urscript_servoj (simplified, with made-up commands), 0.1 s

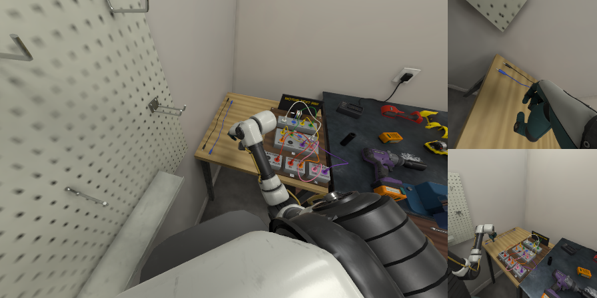R joints 9 13 120 20 -92 -26, 451 -265 112, 7 -20 -98, 86 51 -5, 9, tips 17 30 107, 18 65 107, 7 43 74, -10 40 66, -21 39 59. Torso joints 422. Base. Head -22 53. Camera 61 -31 666, 55 -22 -81, -37 -93 0
servoj([0.1570, 0.2253, 2.0999, 0.3418, -1.6083, -0.4458])
rq_move(230)
set_thumb([0.017, 0.030, 0.107])
set_index([0.018, 0.065, 0.107])
set_middle([0.007, 0.043, 0.074])
set_ring([-0.010, 0.040, 0.066])
set_little([-0.021, 0.039, 0.059])
set_torso([0.422])
set_base([0.000, 0.000, 0.0000])
set_head([-0.3817, 0.9315])

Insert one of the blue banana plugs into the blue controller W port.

servoj([0.2423, 0.2041, 1.9483, 0.4760, -1.6261, -0.4749])
rq_move(229)
set_middle([0.007, 0.043, 0.075])
set_base([0.000, 0.000, 0.0002])
